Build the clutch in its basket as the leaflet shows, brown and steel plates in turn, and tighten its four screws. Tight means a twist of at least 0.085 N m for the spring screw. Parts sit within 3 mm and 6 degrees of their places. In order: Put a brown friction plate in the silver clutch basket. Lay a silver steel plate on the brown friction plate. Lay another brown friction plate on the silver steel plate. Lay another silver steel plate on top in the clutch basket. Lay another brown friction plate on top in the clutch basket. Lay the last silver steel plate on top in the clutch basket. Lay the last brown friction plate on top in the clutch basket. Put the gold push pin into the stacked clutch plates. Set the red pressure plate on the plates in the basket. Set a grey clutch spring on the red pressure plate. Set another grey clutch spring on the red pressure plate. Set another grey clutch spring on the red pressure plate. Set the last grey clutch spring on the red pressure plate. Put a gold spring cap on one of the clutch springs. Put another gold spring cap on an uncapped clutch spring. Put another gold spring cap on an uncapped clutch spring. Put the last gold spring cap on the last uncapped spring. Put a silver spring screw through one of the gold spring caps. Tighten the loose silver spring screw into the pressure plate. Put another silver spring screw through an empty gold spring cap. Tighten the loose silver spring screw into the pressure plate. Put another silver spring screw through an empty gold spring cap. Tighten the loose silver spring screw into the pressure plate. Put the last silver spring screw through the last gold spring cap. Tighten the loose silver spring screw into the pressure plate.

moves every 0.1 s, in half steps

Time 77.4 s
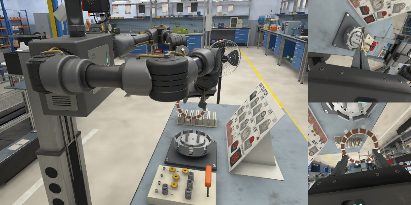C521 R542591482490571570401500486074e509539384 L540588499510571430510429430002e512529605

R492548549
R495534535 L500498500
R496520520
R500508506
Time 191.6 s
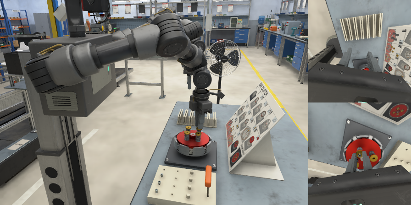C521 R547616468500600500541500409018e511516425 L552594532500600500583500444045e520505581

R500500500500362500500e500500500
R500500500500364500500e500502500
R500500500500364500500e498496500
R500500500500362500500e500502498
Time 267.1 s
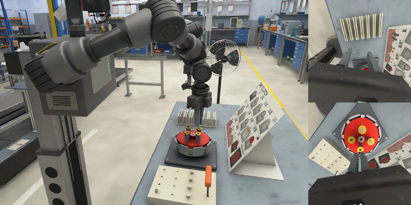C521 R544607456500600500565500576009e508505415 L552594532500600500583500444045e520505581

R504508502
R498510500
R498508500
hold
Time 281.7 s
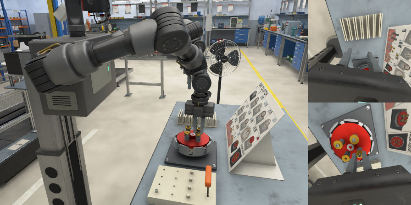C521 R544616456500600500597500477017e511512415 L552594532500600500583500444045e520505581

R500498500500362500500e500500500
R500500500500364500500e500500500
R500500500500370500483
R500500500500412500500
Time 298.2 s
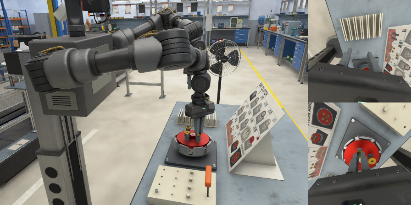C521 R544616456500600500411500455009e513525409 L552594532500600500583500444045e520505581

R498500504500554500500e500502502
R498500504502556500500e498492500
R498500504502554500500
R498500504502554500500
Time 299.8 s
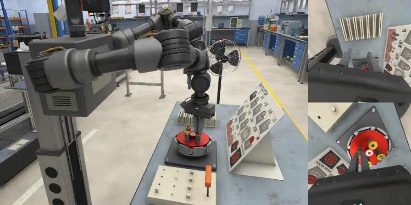C521 R544616457500600500423500564009e513525409 L552594532500600500583500444045e520505581

R500500502500532500500
R498500502500544500500e500496504
R498500500500552500500e498486504
R498500500500556500500
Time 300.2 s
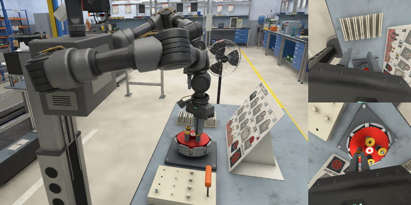C521 R545616457500600500444500583009e513525409 L552594532500600500583500444045e520505581

R498500500500556500500
R498500500500554500500
R498500502502542500500
R500500500500492500500
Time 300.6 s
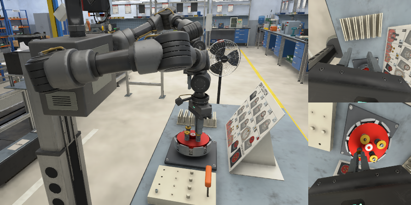C521 R545616456501600500472500596009e514526408 L552594532500600500583500444045e520505581

hold
hold
hold
hold
R498500500500514500500
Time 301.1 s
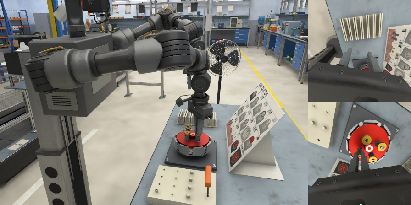C521 R545616456500600499461501592009e514526409 L552594532500600500583500444045e520505581

R498500500502528500500
R498500500502536500500
R500500500502536502514
R500500500500524502509
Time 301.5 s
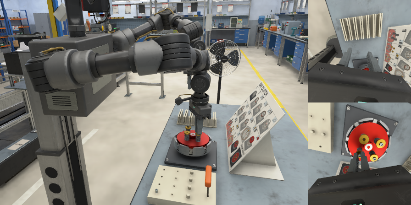C521 R544616456500600500479500598009e514528408 L552594532500600500583500444045e520505581

R500500500500512500500
hold
hold
hold
R500492500
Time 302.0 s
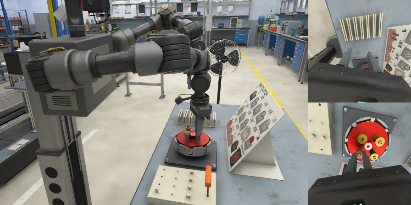C521 R544617456500600500485500599018e514528407 L552594532500600500583500444045e520505581

R498482500500498500504e496476500
R493468492500490500500e491456493
R482460479500476500500e486442479
R466466452500450500500e482446451
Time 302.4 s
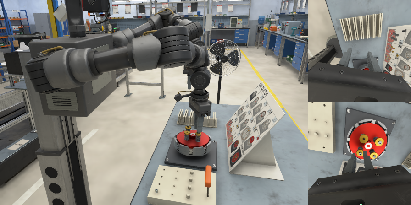C521 R543612455500600500478500598022e512522406 L552594533500600500583500444045e520505581

R448478428500424500500
R435492409500404500500
R430496401500396502500
R426500397498390502500
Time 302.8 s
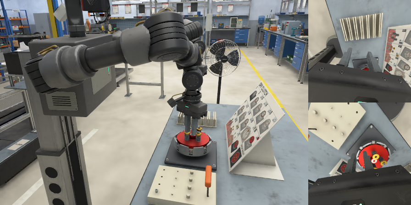C521 R532609440501600500430500571022e507515390 L552594532500600500583500444045e520505581

R426502399498388502500
R424512401500388500500
R426524399500390500500
R426544399500390500500
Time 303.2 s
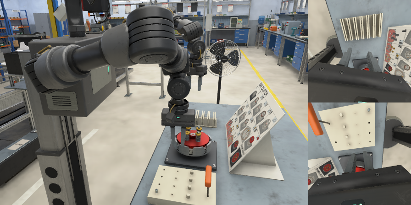C521 R518611422501600500400501507022e499513371 L552594533500600500583500444045e520505581

R428556399498390502500
R429564403498394502500
R435560411500402500500
R449546434500424500500
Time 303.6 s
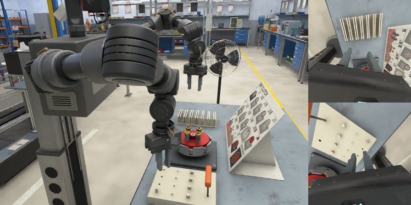C521 R505622404500600500418500443022e489521354 L552594532500600500583500444045e520505581

R465530455500448500500
R482514479498472500500
hold
hold
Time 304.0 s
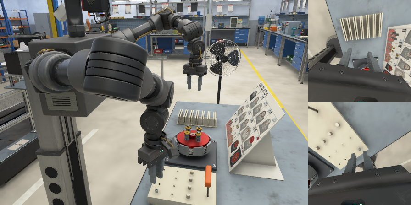C521 R500626398500600500435500424022e484525349 L551594532500600500583500444045e520505581

R502500500
hold
R500500498
hold
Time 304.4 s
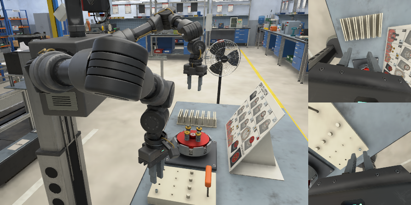C521 R501626398500600500434500424022e484525349 L552594532500600500583500444045e520505581

hold
hold
R500504500500488500500
R498512500500474500500
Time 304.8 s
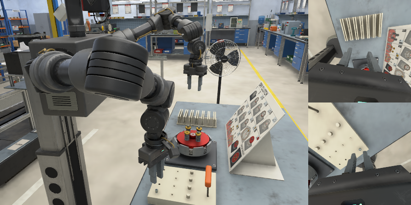C521 R501626398500600500436500423022e485525349 L552594532500600500583500444045e520505581

R498526498502456500500
R498536498502448500500
R498544498500458500500e504544496
R500542500500476500500e504550498
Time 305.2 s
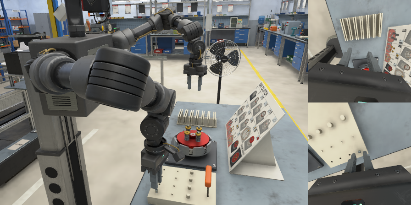C521 R500632397500600500460500408022e485531348 L552594532500600500583500444045e520505581

R500534500e502542498
R500522500
hold
R498504500500500500478
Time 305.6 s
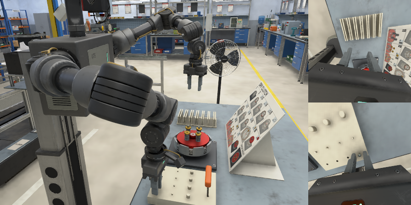C521 R500637397500600500464500407022e485536348 L552594532500600500583500444045e520505581

hold
hold
hold
hold
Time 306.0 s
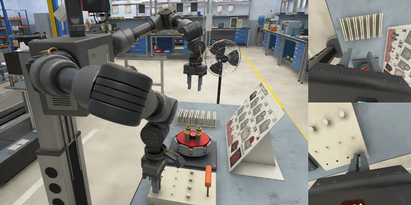C521 R500637397500600500464500407008e485536348 L552594532500600500583500444045e520505581

hold
R500490500
R500474502500498500500
R505448508500490500500
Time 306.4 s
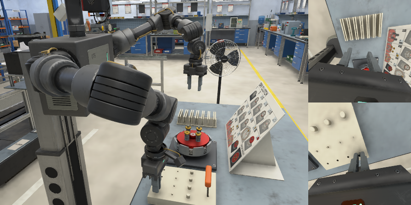C521 R500635398500600500464500407008e485535348 L552594532500600500583500444045e520505581

R507426516500480500500
R516410531500460500500
R521406545500440500500
R533408564500414500500e530424554
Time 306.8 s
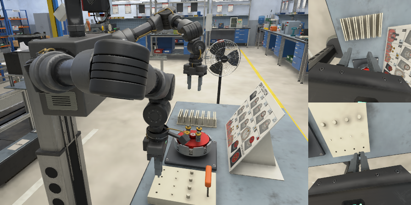C521 R503620402500600500487501401008e486524351 L551594532500600500583500444045e520505581

R540418575498398500500e539428571
R544440585498386500500e548446581
R545462589500380500500e548464585
R545482589500380500500e548480585
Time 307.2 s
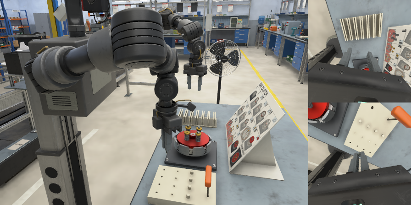C521 R511608417500600499554500416008e495513365 L552594532500600500583500444045e520505581

R547492587502380500500e544488585
R547498589502378500500e543492587
R545500589500378500500e539492589
R545502589500380500500e535496592
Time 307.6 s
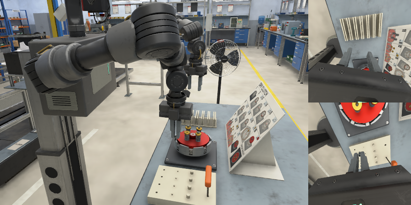C521 R520607434500600500598500479008e503511381 L552594532500600500583500444045e520505581

R545500589500378500500e529492592
R544500585502380500500e521490591
R542498581502386500500
R537500571502400498500
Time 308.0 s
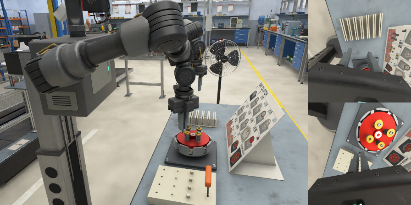C521 R528607450499600500585501553008e508509399 L552594532500600500583500444045e520505581

R531500560500416498500
R521500541500442498500
R514500527500462500500
R505504512500482500500
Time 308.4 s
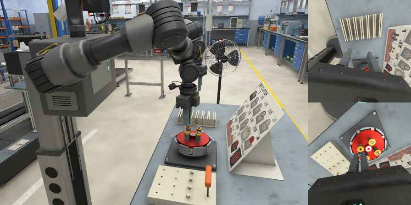C521 R533607459500600500555500584008e509508409 L552594533500600500583500444045e520505581

R502508504
R500510500
hold
R498504500
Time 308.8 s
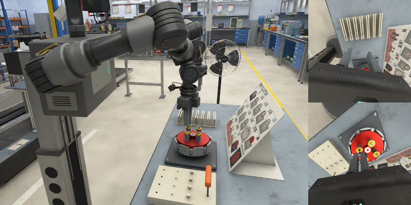C521 R533608459500600500552500585008e509509410 L552594532500600500583500444045e520505581

hold
hold
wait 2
R500500498
R502504498
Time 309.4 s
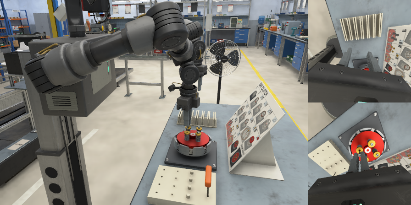C521 R533609459500600500552500585008e509509410 L552594532500600500583500444045e520505581

R502506498
R502510498
R500512500
R500512500
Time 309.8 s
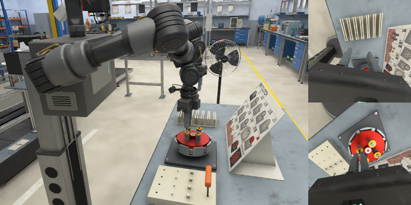C521 R533611459500600500552500585008e510511410 L552594532500600500583500444045e520505581

R500510500
R500508500
R498508500
R498506500
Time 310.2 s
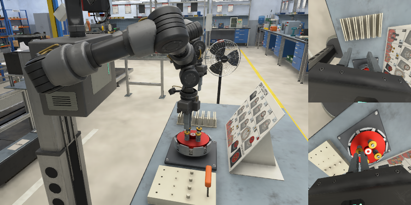C521 R533612459500600500552500585008e510512410 L552594532500600500583500444045e520505581

R500506498
R500506498
R500506500
R500506500
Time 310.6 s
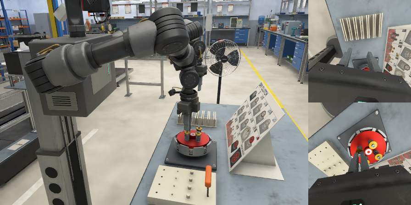C521 R533613459500600500552500585008e510513410 L552594532500600500583500444045e520505581

R500506500
R500506500
R500506500
R500506500
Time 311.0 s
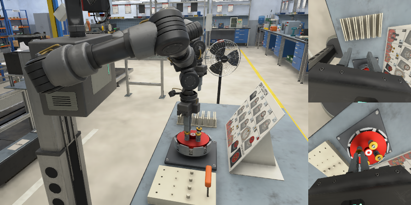C521 R533615459500600500552500585008e511514411 L552594532500600500583500444045e520505581

hold
R500504498
R500504498
hold
R500500500
hold
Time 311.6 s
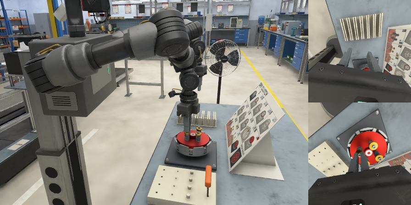C521 R533615459500600500552500585008e511514411 L552594532500600500583500444045e520505581

hold
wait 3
R500500500500508500500
R500500500500550500500
R500500500500596500500
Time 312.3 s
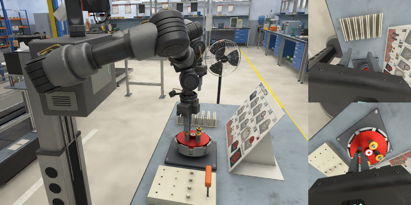C521 R533615459500600500560500580008e511515410 L552594532500600500583500444045e520505581

R500500500500628500500
R500500500500638500500
R500500500500638498500
R502500500500638498500
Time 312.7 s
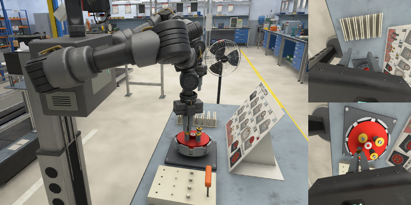C521 R533615459500600499600500507008e512521408 L552594532500600500583500444045e520505581

R502500500500638498500e502510494
R502500500502638498500e500502496
R502500500500638498500e498490502
R502500500500638498500e500500500
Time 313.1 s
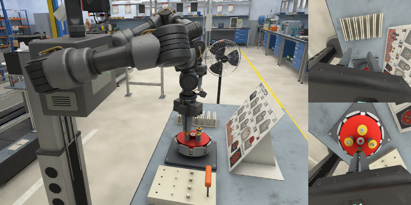C521 R533615459500600500568500427008e513522407 L551594532500600500583500444045e520505581

R504500500500638500500e500500502
R504500500500638500500e500500500
R504500500500638498500
R504500498500640498500e500498500
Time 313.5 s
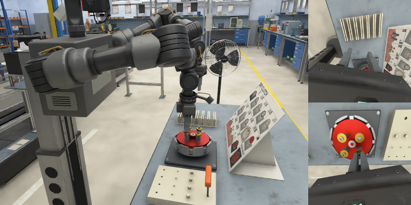C521 R533615459500600500486500401008e513523407 L551594532500600500583500444045e520505581

R504500498500640498500e500500500
R504500498500638500500e498490504
R504500498498638500500
R504500498498638500500e500498504
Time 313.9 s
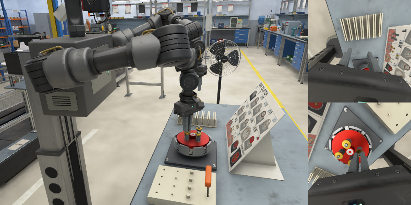C521 R533615460500600500414500450008e513523407 L551594532500600500583500444045e520505581

R502500498498638498500e500500500
R502500498500638498500e498490504
R502500496500638498500e500500500
R502500496500638500500e500498500
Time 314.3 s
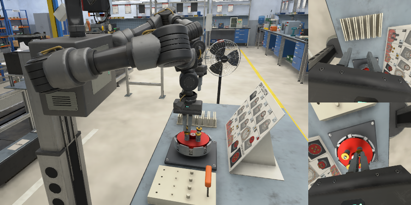C521 R533615460500600500407500536008e513522407 L552594532500600500583500444045e520505581

R502500496500638500500e500500500
R500500498500630500514
R500500498500588500509
R500500498500542500500
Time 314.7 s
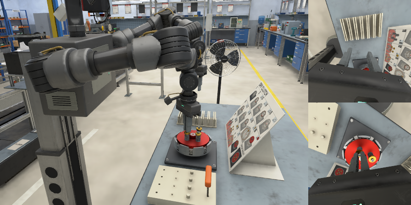C521 R533615459500600500461500592008e513524406 L552594532500600500583500444045e520505581

hold
hold
hold
hold
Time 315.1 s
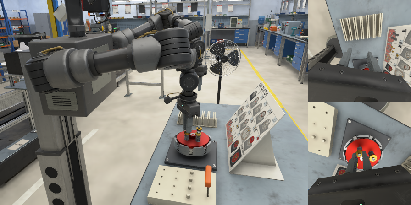C521 R533615459500600500465500594017e513524406 L552594532500600500583500444045e520505581

hold
hold
R500500500
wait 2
R498500500500450500500e498488506
R498502500500400500500
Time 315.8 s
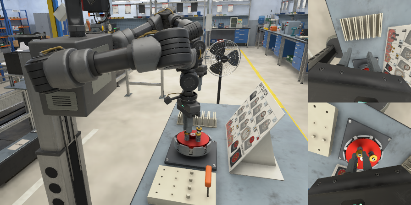C521 R533615459500600500458500591017e513524406 L552594532500600500583500444045e520505581

R498500502500366500500e495470514
R498502502500362500500
R498500502500362500500e493466517
R498502500500364500500
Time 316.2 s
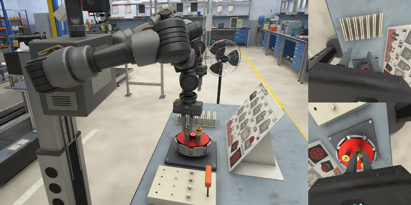C521 R533616460500600500403500525017e512519409 L552594532500600500583500444045e520505581

R500500498500364500500
R500500500500362500500e491468519
R500498500500362500500
R500500500500362500500
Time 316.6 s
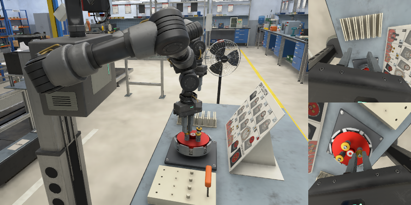C521 R533616459500600500419500441017e511513412 L552594532500600500583500444045e520505581

R498500500500362500500
R500500500500362500500
R500498498500362500500e493480515
R500498500500362500500e497490508
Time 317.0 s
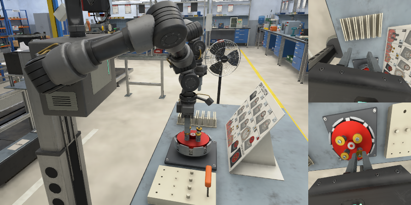C521 R533616459500600500496500400017e509508415 L552594532500600500583500444045e520505581

R500498500500362500500e500498500
R500500500500364500500e502504496
R500500500500364500500
R500502500500362500500e498496500
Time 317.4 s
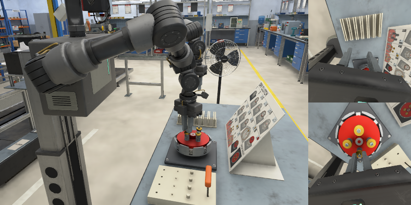C521 R533616459500600500574500433017e509508416 L552594532500600500583500444045e520505581

R498500500500360500500e498496502
R498500500500362500500e502506494
R500498500500362502500
R500500498500362502500e502504498
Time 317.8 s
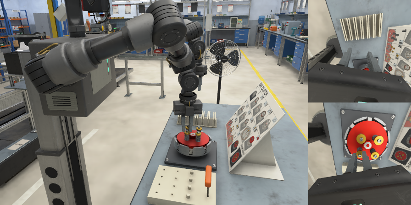C521 R533616460500600500599500517017e509508416 L552594532500600500583500444045e520505581

R500500498500362500500
R500500500500370500483
R500500500500412500500
hold
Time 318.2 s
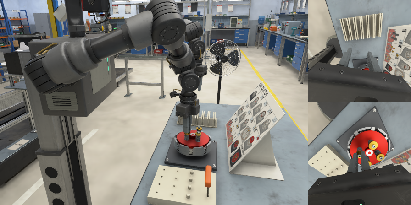C521 R533616459500600500556500583009e508506417 L552594532500600500583500444045e520505581

hold
hold
hold
hold
R500498500500550500500
